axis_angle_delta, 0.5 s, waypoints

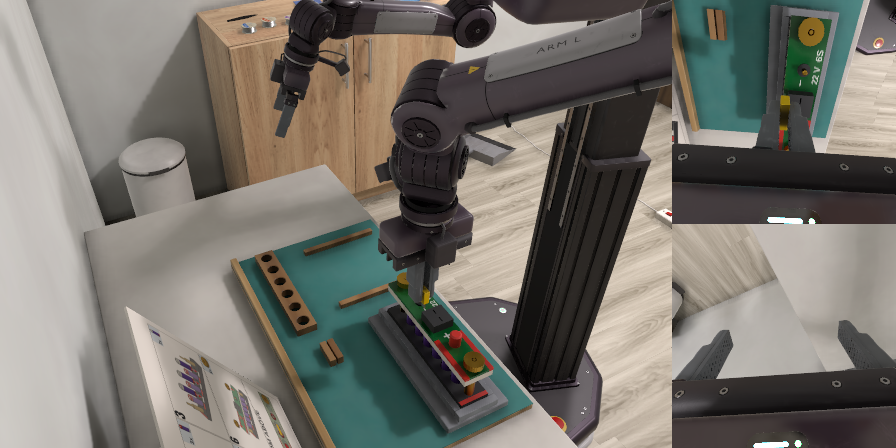R 498 -180 153, 37 0 -93, 0 100 0, 110. L 328 370 161, 0 0 -100, -94 -33 0, 8. Base. Camera 487 922 717, -7 -79 -61, -99 11 -3

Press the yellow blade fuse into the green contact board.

right position: 0.1 0.0 0.0
left position: -2.4 0.6 -1.5; rotation: -0.19 0.24 -0.95 0.5; gripper: 0.0
base: 0.0 0.0 0.0
